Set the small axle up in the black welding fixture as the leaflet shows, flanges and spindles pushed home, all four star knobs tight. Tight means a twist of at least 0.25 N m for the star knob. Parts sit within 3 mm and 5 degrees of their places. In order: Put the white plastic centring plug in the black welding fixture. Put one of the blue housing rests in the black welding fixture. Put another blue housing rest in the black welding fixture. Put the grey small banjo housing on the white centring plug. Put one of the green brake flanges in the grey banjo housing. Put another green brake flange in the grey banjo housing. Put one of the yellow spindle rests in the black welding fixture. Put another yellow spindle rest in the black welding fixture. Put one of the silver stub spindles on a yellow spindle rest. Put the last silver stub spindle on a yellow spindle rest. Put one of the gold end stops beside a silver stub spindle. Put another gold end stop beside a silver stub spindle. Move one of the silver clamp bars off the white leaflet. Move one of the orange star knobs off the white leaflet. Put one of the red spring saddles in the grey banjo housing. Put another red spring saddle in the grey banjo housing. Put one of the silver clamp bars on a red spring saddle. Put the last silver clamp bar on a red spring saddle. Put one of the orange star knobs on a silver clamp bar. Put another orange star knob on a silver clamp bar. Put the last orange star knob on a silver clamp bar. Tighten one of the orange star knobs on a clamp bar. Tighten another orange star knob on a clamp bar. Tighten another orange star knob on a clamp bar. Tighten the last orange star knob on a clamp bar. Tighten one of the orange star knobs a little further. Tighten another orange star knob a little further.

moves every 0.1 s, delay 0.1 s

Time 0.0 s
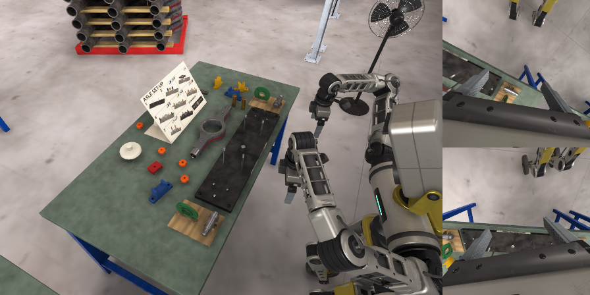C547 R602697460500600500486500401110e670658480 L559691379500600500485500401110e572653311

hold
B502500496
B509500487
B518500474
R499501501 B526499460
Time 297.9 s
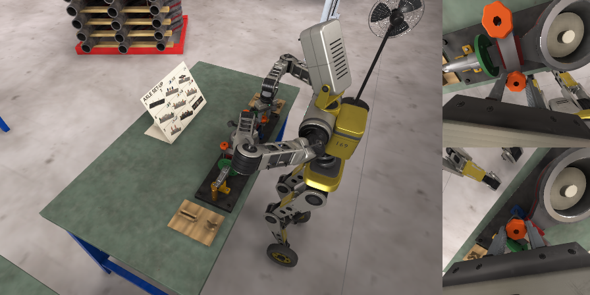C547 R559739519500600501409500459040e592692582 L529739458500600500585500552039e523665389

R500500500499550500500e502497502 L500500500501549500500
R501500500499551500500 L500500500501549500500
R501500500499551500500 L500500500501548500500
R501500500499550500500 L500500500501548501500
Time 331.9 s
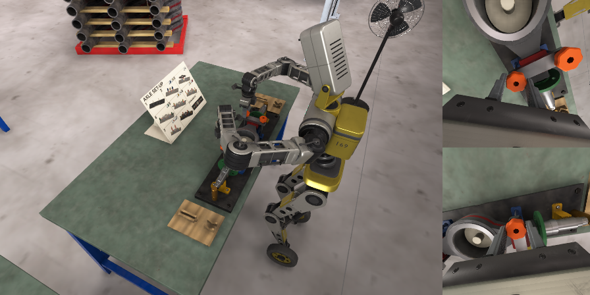C547 R536739530499600500549500587040e588695579 L507739469500600500532500405040e517672398

R499500499499551500500 L500500499500551500500e500501499
R499500499499552500500 L499500499500551500500
R499500499499552500500 L499500499500551500500
R500500499499551500500 L500500499500551500500
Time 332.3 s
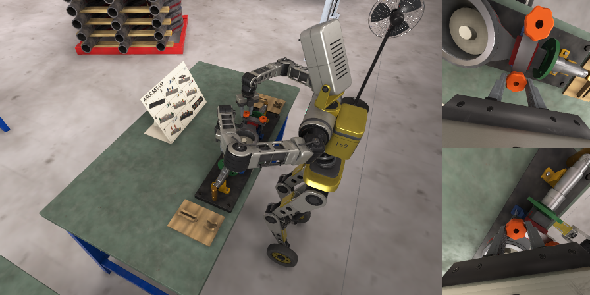C547 R536739530500600500596500527040e588696579 L507739469501600500456500410040e517674398

R500500500499551500500 L500500499500551500500
R500500500499546500500 L500500500500546500500e500500500
R500500499499522500500 L500500500500521500500
R500500499500493500510 L500500500500493500510
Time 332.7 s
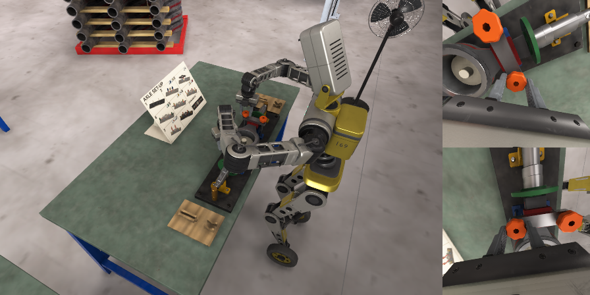C547 R536739530500600500591500460040e588698579 L507739469500600500409500458040e516675398

R500500499500470500500 L500500500500470500500
R500500500500455501500 L500500500500456500500
R500500501499450501500 L500500500500450500500e501495499
R500500500500449500500 L500500499500449500500
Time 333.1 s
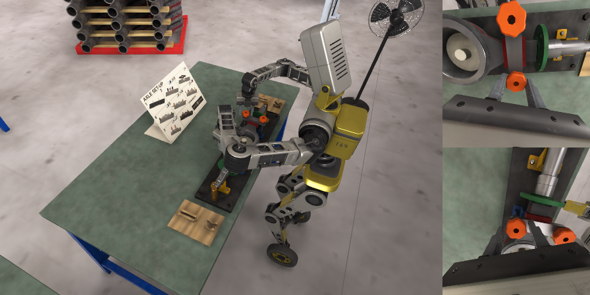C547 R536739530499600499598501518050e588697579 L507739469500600500448500415040e516674398

R500500500500449500500 L500500499500449500500
R500500500500449500500 L500500500500449500500
R500500500500449501500 L500500501500449500500e500496503
R500500500500449501500 L500500500500449500500
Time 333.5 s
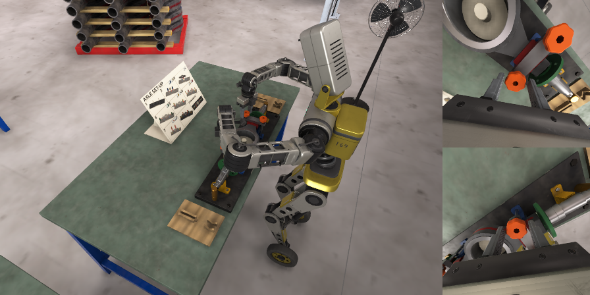C547 R536739530500600499565501576050e588696579 L507739469500600500513500401050e517674398

R500500500500449500500 L500500500500450500500
R500500500500449500500 L500500500500450500500e501495501
R500500500500449501500 L500500500500449500500
R500500501500449501500 L500500500500449500500
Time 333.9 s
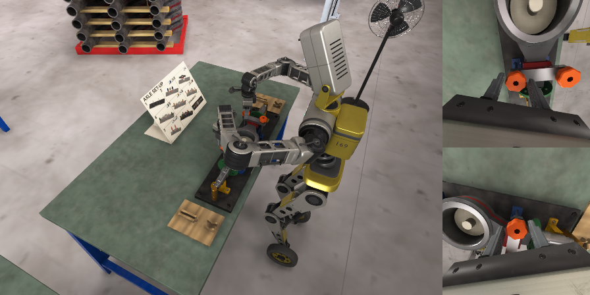C547 R536739529500600499493501600050e588695579 L507739469500600500579500438050e517672398

R500500500500449500500 L500500500500449500500
R500500500500449500500 L500500500500449500500e501494501
R500500500500449501500 L500500500500450500500
R500500500500449501500 L500500500500450500500
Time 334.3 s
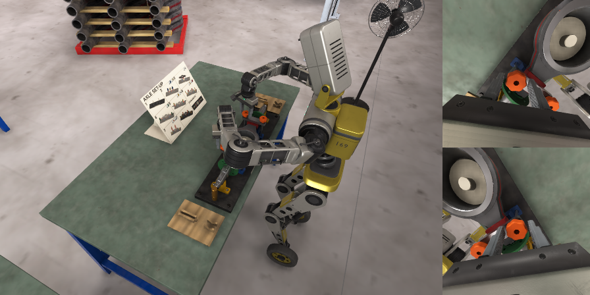C547 R536739530500600499425501566050e588695579 L507739469500600500599500511050e517670399

R500500500500449500500 L500500500500449500500
R500500500500449500500 L500500500500449500500e502492502
R500500500500449500500 L500500500500449500500
R500500500500449501500 L500499501500449500500
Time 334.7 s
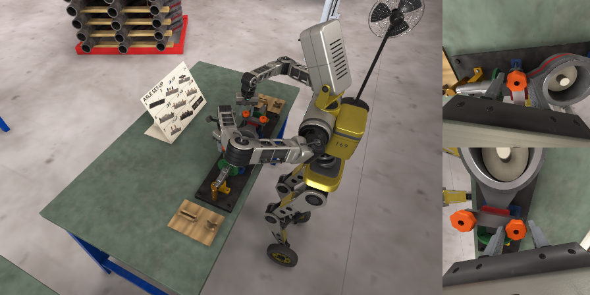C547 R536739530500600499400500494050e588694579 L507739469500600500563500578050e518668399

R500500500500449501500 L500500500500450500500
R500500500500449500500 L500500500500450500500
R500500500500449500500 L500500500500449500500e501494504
R500500500500449501500 L500500500500449500500
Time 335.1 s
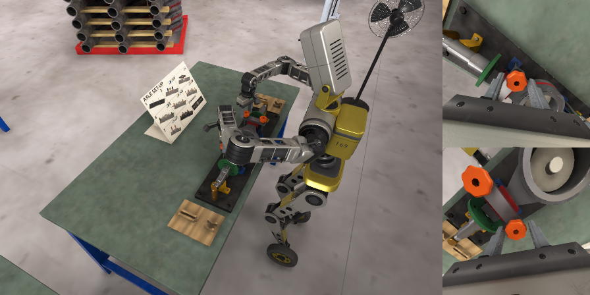C547 R536739530501600499433500426050e588694579 L507739469500600500491499600050e518666400

R500500500500449501500 L500500500500449500500
R500500500501449500500 L500500500500449499500e502493503
R500500500501449500500 L500500500500450499500
R500500500500453500500e501496501 L500500500499453500500
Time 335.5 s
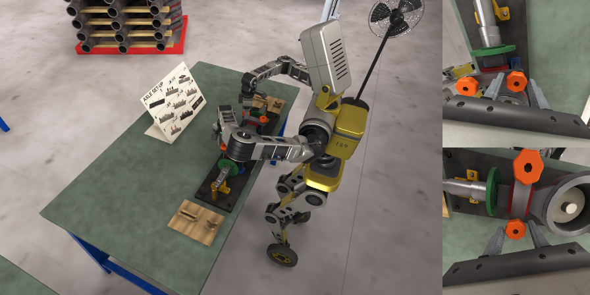C547 R536739529500600500505500400050e588693579 L507739469500600500424500565050e519663401

R500500500500471500500 L500500500499471500500
R500500501500490500500 L500500500500490500500
hold
hold
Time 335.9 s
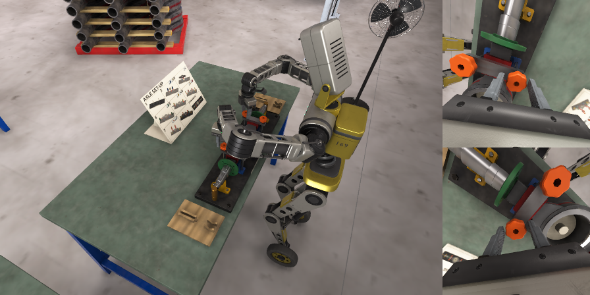C547 R536739530500600500540500408050e588692579 L507739469500600500406500534050e519661402

R500500500500508500460 L500500500500508500460
R500500500500516500460 L500500500500516500460
R500500500500523500460 L500500500500522500460
R500500499500528500490 L500500500500526500490
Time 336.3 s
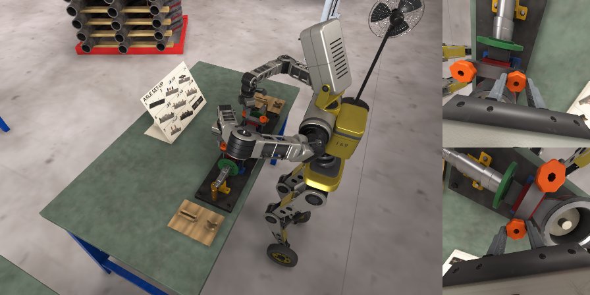C547 R536739530500600500524500403040e588692579 L507739469500600500413500548039e519662401

R500500499500530500490 L500500500500528500490
R500500499500528500490 L500500500500526500490
R500500499500517500500 L500500500500516500500
hold
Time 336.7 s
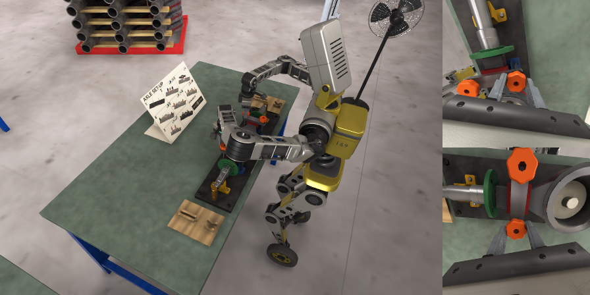C547 R536739530500600500483500402040e588693579 L507739469500600500437500578039e518663401

hold
hold
hold
R500500499500507500500 L501500500500508500500
R500500499500517500500 L500500499500517500500
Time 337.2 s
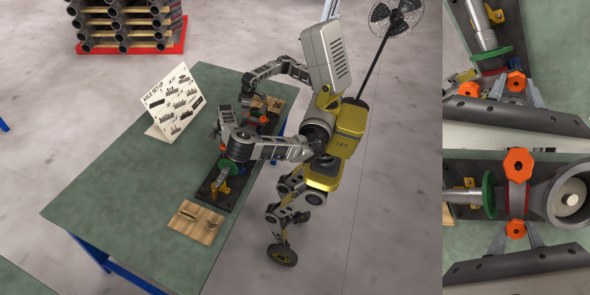C547 R536739530500600500479500402040e588693579 L507739469500600500440500580039e518664401

R500500499500528500500 L501500499500528500500
R500500499500536500500 L501500499500536500500
R500500499500539500500 L501500499500540500500
R500500499500538500500 L501500499500539500500e500502500
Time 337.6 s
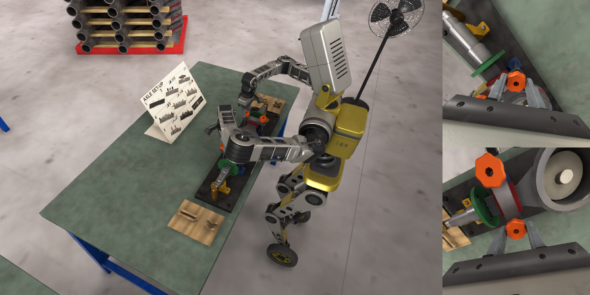C547 R536739530500600500438500421040e588693579 L507739469500600500481500598039e518665400

R500500499500529500500 L501500499500530500500
R500500499500519500500 L501500499500519500500
R500500499500515500500 L501500499500514500500
R500500499500514500500 L501500499500514500500
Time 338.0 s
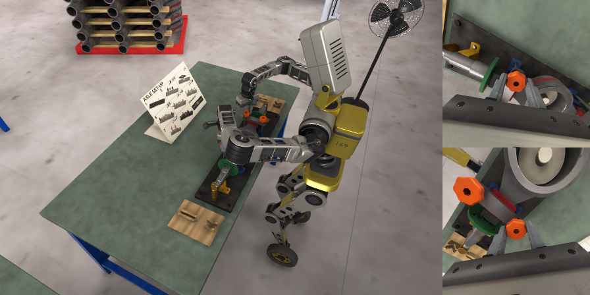C547 R536739530500600500412500452040e588694579 L507739469500600500521500598039e518666400

R500500499500513500500 L501500499500514500500
R500500499500515500500 L501500499500515500500
R500500499500525500500e500498500 L501500499500525500500
R500500499500535500500 L501500499499535500500
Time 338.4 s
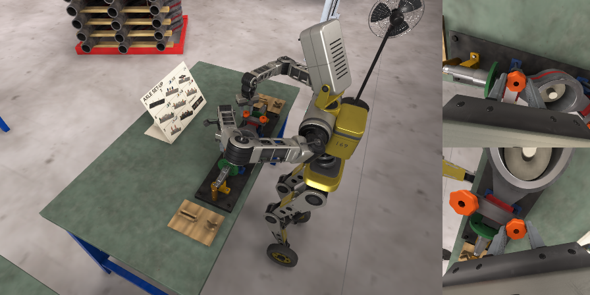C547 R536739530500600500402500481040e588694579 L507739469500600500550500587039e517667400

R500500499500539500500 L501500499499540500500
R500500499500541500500 L501500499499541500500
R500500499500541500500 L500500499499541500500
R500500499500541500500 L500500499499541500500e501500499
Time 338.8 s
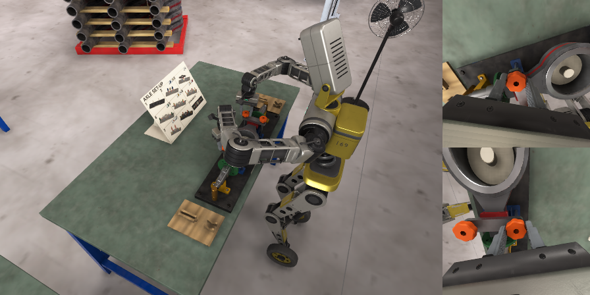C547 R536739530500600500406500534040e588694579 L507739469500600500587500549039e517669399

R500500499500541500500e499498500 L500500499499541500500
R500500499500541500500 L500500499499541500500
R500500499500541500500 L500500499500541500500
R500500499500541500500 L500500499500541500500
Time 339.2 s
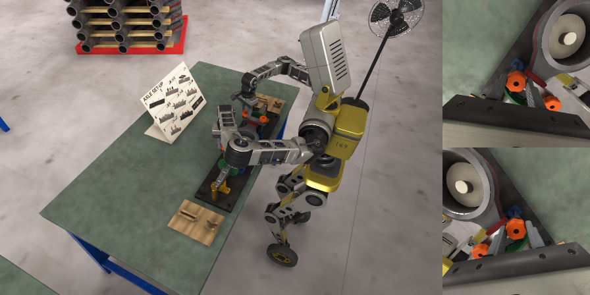C547 R536740530500600500443500582040e588694579 L507739469500600500599500489039e517670399

R500500499500541500500 L500500499500541500500e499502500
R500500499500539500500 L500500499500539500500
R500500500500493500500 L500500500500493500500
hold
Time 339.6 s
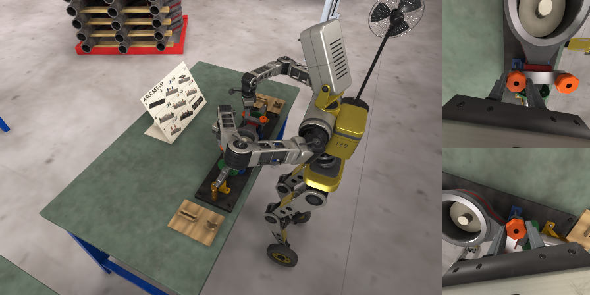C547 R536740530500600500490500600040e588694579 L507739469500600500581500442039e517671399

hold
hold
hold
R500500500500507500500
R500500500500517500500
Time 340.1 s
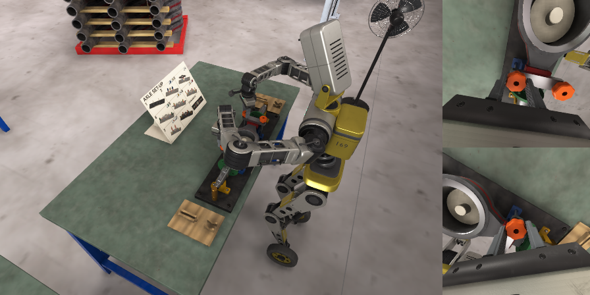C547 R536740530500600500472500596040e588694579 L507739469500600500590500457039e517672399

R500500500500528500500
R500500500500535500500
R500500500500493500500 L500500500500500500500
R500500500500477500500
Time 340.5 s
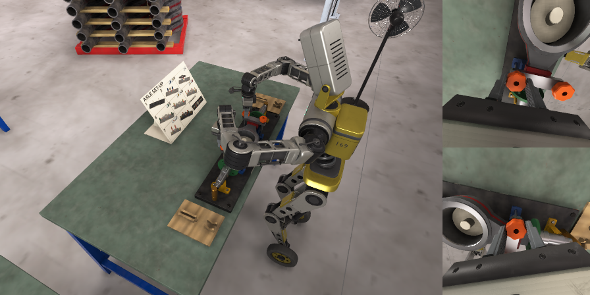C547 R536740530500600500509500600040e588695579 L507739469500600500590500457039e517671399

hold
hold
hold
R500500500500507500500 L500500500500508500500
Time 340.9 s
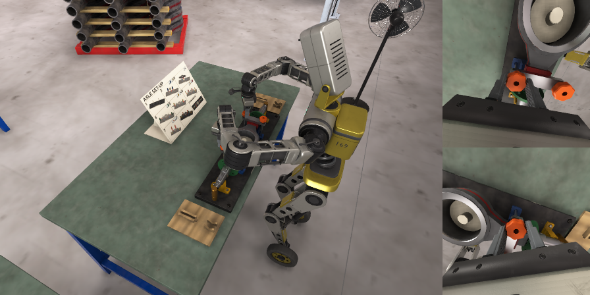C547 R536740530500600500489500599040e588694579 L507739469500600500590500457039e517672399

R500500500500516500500 L500500500500517500500
R500500500500527500500 L500500500500527500500
R500500500500534500500 L500500500500534500500
R500500500500537500500 L500500500500537500500
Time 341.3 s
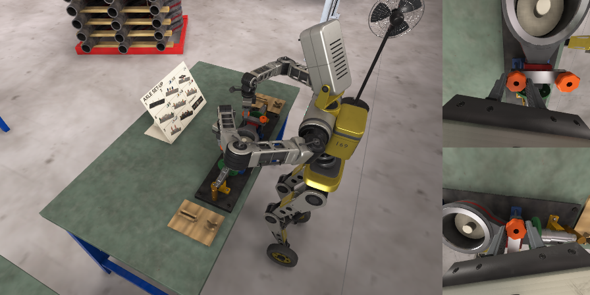C547 R536740530500600500518500598040e588695579 L507739469500600500575500433039e517672399

R500500500500538500500 L500500500500538500500
R500500500500538500500 L500500500500538500500e500499501
R500500500500538500500 L500500500500539500500
R500500500500538500500 L501500501500540500500
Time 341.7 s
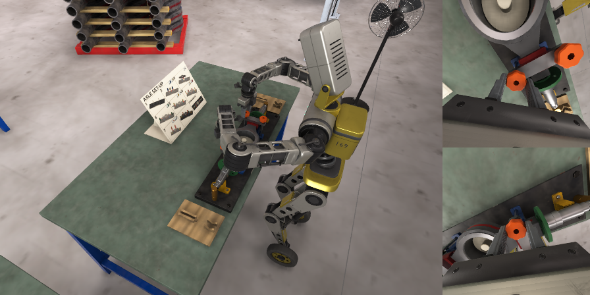C547 R536740530500600500566500575039e588695579 L507739469500600500530500405040e517673398

R500500500500536500500 L501500500500536500500
R500500500500524500500 L500500500500522500500
L500500500500509500500
hold
